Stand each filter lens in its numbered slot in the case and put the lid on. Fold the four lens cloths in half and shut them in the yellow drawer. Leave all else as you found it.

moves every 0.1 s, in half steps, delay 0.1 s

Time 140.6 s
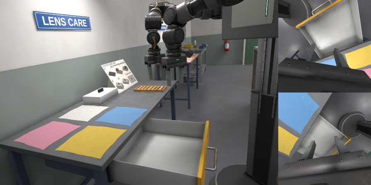C516 R521553501500600500588500548061e532460556 L541553458500600500413500452060e589462426

B501498583
B501498579
B501498575
B501498571
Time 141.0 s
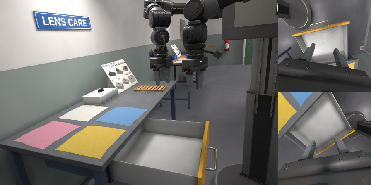C516 R527553465500600500573500568061e524460521 L556553428499600500427500432060e611462408

B501498566
B502498561
B502498555
R499500502 L499500502 B502498549
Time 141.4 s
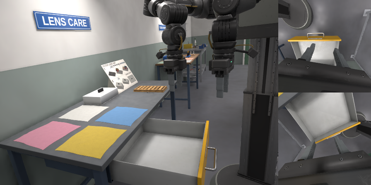C516 R538553438500600500559500581061e524460492 L574553407499600500441500419060e631462399

B502498540
R499500504 B502498532
L497498503 B501498525
B501498516
